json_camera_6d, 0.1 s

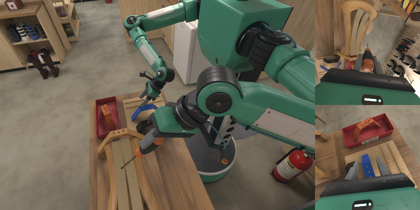R -86 -23 928, -60 59 54, -9 -72 68, 56. L -16 95 419, -58 58 57, -76 -13 -64, 29. Base. Camera 798, -3 -68 -73
{"right": {"position": [-0.086, -0.023, 0.928], "rotation": [-0.795, -0.361, -0.487, -0.091, -0.723, 0.685], "gripper": 0.056}, "left": {"position": [-0.016, 0.095, 0.419], "rotation": [0.292, 0.806, -0.516, -0.760, -0.132, -0.636], "gripper": 0.029}, "base": [0.000, 0.000, 0.000]}

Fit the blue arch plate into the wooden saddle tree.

{"right": {"position": [-0.057, -0.018, 0.936], "rotation": [-0.777, -0.297, -0.555, -0.213, -0.705, 0.676], "gripper": 0.056}, "left": {"position": [-0.015, 0.095, 0.419], "rotation": [0.292, 0.806, -0.515, -0.759, -0.133, -0.637], "gripper": 0.014}, "base": [0.000, 0.000, 0.000]}
